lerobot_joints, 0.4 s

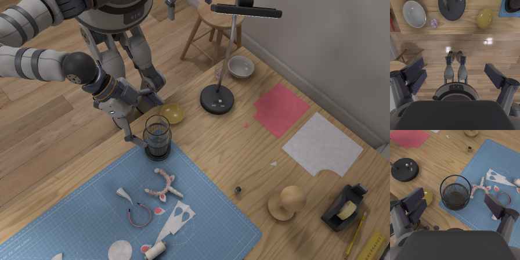R joints 140 73 78 110 -81 -57 4, 508 -266 150, 55 38 -74, 56 -83 0, 120. L joints 158 12 91 83 -49 -103 76, 344 7 280, 0 0 -100, 0 -100 0, 120. Torso joints 359. Camera 815 -494 808, -29 40 -87, 69 72 10
{"right_j1.pos": 139.8, "right_j2.pos": 73.3, "right_j3.pos": 78.5, "right_j4.pos": 110.2, "right_j5.pos": -81.4, "right_j6.pos": -56.7, "right_j7.pos": 3.6, "right_grip.pos": 100, "left_j1.pos": 158.2, "left_j2.pos": 11.9, "left_j3.pos": 90.5, "left_j4.pos": 83.0, "left_j5.pos": -48.6, "left_j6.pos": -103.1, "left_j7.pos": 76.3, "left_grip.pos": 100, "t1.pos": 358.7}

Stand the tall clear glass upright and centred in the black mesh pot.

{"right_j1.pos": 147.0, "right_j2.pos": 80.2, "right_j3.pos": 81.9, "right_j4.pos": 113.1, "right_j5.pos": -76.0, "right_j6.pos": -67.1, "right_j7.pos": 0.8, "right_grip.pos": 100, "left_j1.pos": 158.2, "left_j2.pos": 11.9, "left_j3.pos": 90.5, "left_j4.pos": 83.0, "left_j5.pos": -48.7, "left_j6.pos": -103.1, "left_j7.pos": 76.3, "left_grip.pos": 100, "t1.pos": 358.7}
